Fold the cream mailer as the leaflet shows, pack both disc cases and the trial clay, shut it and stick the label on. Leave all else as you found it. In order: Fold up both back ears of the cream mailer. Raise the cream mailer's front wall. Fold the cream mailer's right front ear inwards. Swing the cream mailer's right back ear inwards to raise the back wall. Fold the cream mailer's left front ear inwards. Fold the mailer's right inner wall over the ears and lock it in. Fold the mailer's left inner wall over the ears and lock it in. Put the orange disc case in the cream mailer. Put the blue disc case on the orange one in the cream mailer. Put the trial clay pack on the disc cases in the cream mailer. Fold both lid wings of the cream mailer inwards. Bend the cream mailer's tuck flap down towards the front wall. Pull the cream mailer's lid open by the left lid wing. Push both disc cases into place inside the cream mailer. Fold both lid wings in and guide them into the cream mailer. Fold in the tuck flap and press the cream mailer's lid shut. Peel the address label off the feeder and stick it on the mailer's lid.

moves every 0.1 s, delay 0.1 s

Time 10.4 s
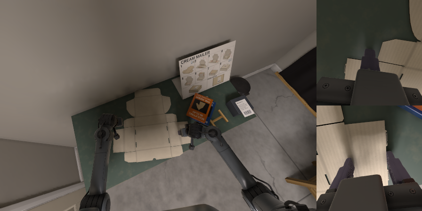C568 R544719289493598516599504516070e594647212 L433717301498599513599500516000e439652204 E492568

R480488524498499498500
R476495533497499497500
R482500542498500498460
R492504545499501498460
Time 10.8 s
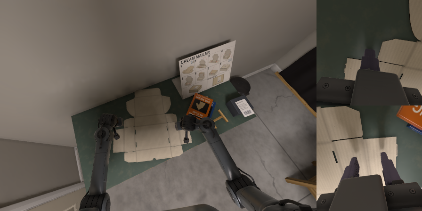C568 R535714299496599514599502517040e580651221 L433717301497599513599500516000e439652204 E492568

R501506540 L501500500
R503506532501500500500
R504504517
R502501505501500500500
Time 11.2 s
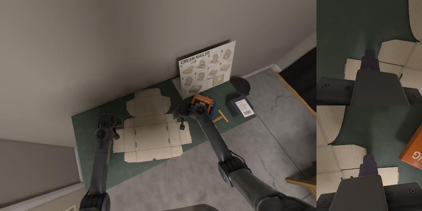C568 R534717317498599513599500516000e576648237 L433717301497599513599500516000e439652204 E492568

hold
hold
hold
Le496500500
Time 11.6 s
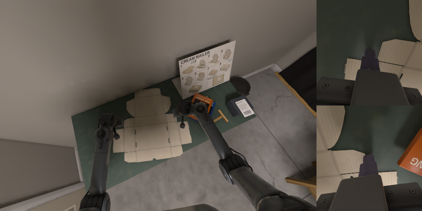C568 R534717318498599514599500516000e577648238 L433717301498599513599500516000e439652204 E492568

Le491500501
Re503499503 Le489499503
R500500500 Le489499504
Le489498505
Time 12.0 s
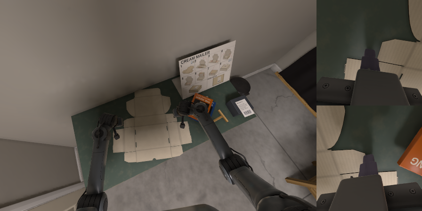C568 R534717318498599514599500516000e578648239 L433717301497599513599501516000e434652205 E492568

Le488498506
Le487498507
hold
L501500500500500499500
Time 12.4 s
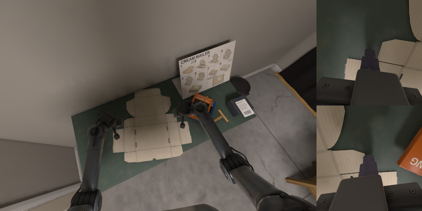C568 R534717318498599514599500516000e578648239 L433717301497599514599501516000e430651208 E492568

L501500500
hold
hold
R501504499500501500500 L502503502500501500500
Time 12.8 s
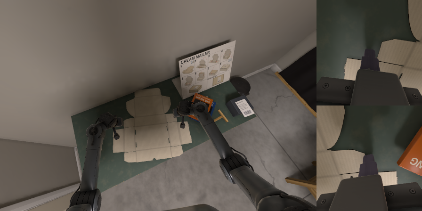C568 R534717318498599514599500516000e578648239 L433717301498599514599500516000e430651208 E492568

R502508497500502500500 L504507505
R501509496500503500500 L505509506500502500500
R500509496500503500500 L506509506500503500500
R497507497500502500500 L507507505
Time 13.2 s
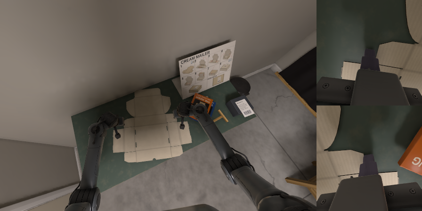C568 R535720317498599514599500514000e579648238 L435719303498599514599500514000e429651210 E492568

R494504498 L509504505500501500500
R493501499 L509502503
R491500498 L511501503
R491500498
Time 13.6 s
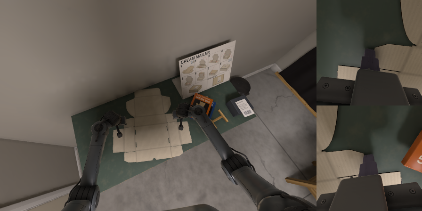C568 R534721316499599514599499511000e579647238 L436721304497599513599501512000e428650212 E492568

L503502500501500499500
R497498500 L502499499
R497494500 L502496499
R498490500 L501491500
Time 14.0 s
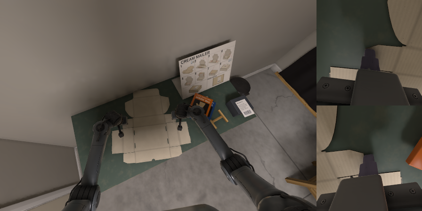C568 R532721316499599514599500512000e579648238 L439721305499599514599500511000e429650212 E492568

R498486500 L501487501
R496483500 L504484500
R493482499 L506481501
R493484499 L507483501
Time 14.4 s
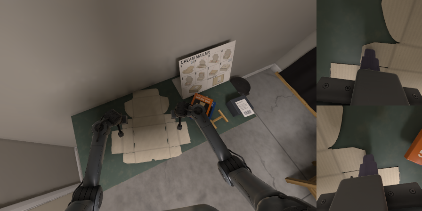C568 R531715316498599514599500512000e575649236 L440715305499599514599500512000e432651211 E492568

R495488499 L505487501
R505497501 L496497499
R515507502 L486507498
R519513502 L482513498
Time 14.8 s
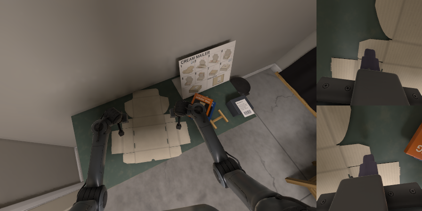C568 R530710315498599514599500512000e571650235 L441710305499599514599500512000e435651211 E492568

R517514502 L483515498e484497501
R510509501 L489509499e488498501
L496503500e496499500
R500501500
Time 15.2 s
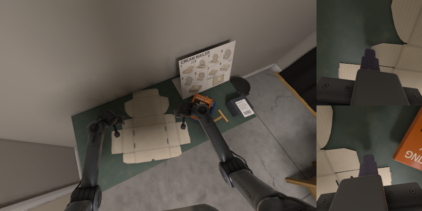C568 R536716316498599514599500512000e577649235 L434716304499599514599500512000e430651211 E492568

hold
L500501499
R496504500 L498505498
R493509499 L497509497
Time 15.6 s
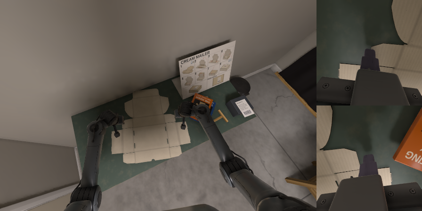C568 R536716316498599514599500512000e578649236 L435716304499599514599500512000e429650211 E492568

R491511498500499500500 L497511497500499500500
R490511498 L500510497
R490507498 L503507498
R492502499 L505502500
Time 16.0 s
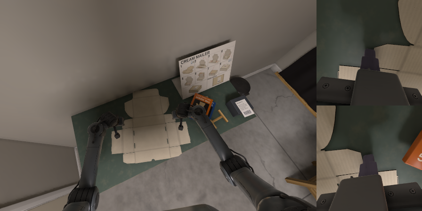C568 R532721315498599514599500513000e578648238 L434721303499599514599500513000e427650210 E492568

R493496499 L506496501
R493491500 L506491501
R492486499 L507487500
R491484498 L509484501
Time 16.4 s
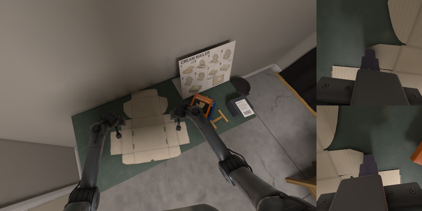C568 R529719315498599514599500513000e576648237 L436719303499599514599500513000e429650210 E492568

R489483499 L512483502
R485483498 L515483502
R480485497 L519485503
R477488496 L523488503
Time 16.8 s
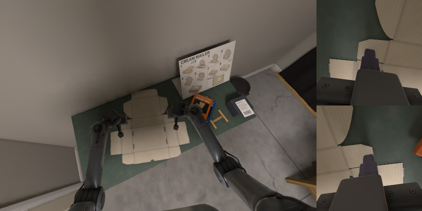C568 R524712315498599514599500513000e570649236 L441712304499599514599500513000e434651210 E492568

R475492497 L526492504
R473497497 L527497504
R472504496 L527503504
R472509497 L527508504
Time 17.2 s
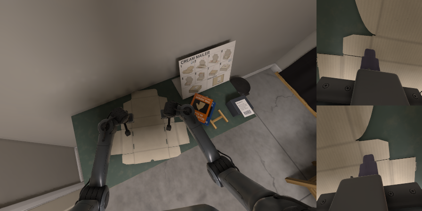C568 R513708313498599514599500513000e564649237 L453708305499599514599500512000e437651212 E492568

R475515497 L525515503
R479520497 L521520503
R485521497e501495515 L515521502
R491517499 L509518501
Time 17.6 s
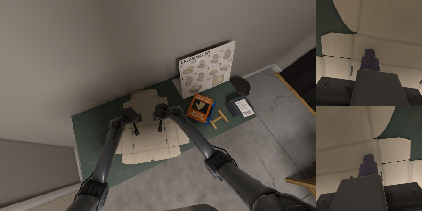C568 R502714312499599514599500513000e563648243 L463714307498599514599500513000e436650216 E492568

R497510500 L504510500
R499502499 L501501500
R503492500 L498492500
R505485501 L495485499
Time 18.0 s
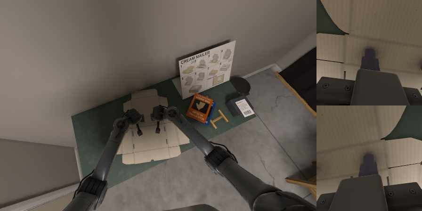C568 R500719311498599514599500513000e563647245 L466718307498599514599500513000e435650218 E492568

R506482501 L493482499
R506481500 L493482499
R507478501 L494480499
R508475499500499500500 L495478498
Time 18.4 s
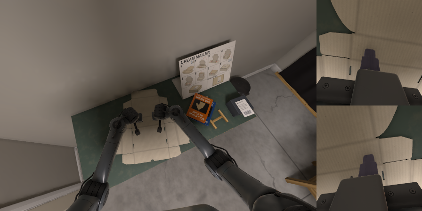C568 R502711311498599514599500513000e562648242 L463712307499599514599499512000e437650215 E492568

R509476492500495499500 L497478493
R510480484499491498500 L501480487501499501500
R511489474499487498500 L510490478
R509497467499484498500 L517499473502500501540
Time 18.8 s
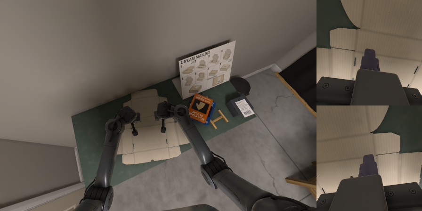C568 R507700307498599513597499523000e556651229 L463701302498599515599500513000e441652208 E492568

R509502464498483497500 L519509472502500500540
R506503466498482497500 L518516475502500500540
R504504470498482498500 L516524479502500500540
R504506472498482498500 L513529482502500500540
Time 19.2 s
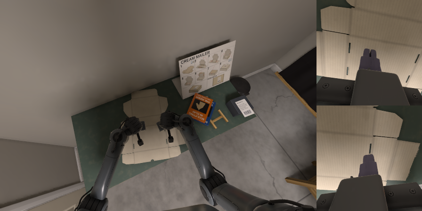C568 R510701293498599511589497545000e555652219 L470705292498598518599500513009e435652202 E492568

R503508473498482498500 L509528486502500500540
R503508474499482498500 L507522490502500500540e480496507
R503508475499482498500e513500484 L504512495501501500528e489497505
R502508475498482498500e513500484 L501503499e497499502
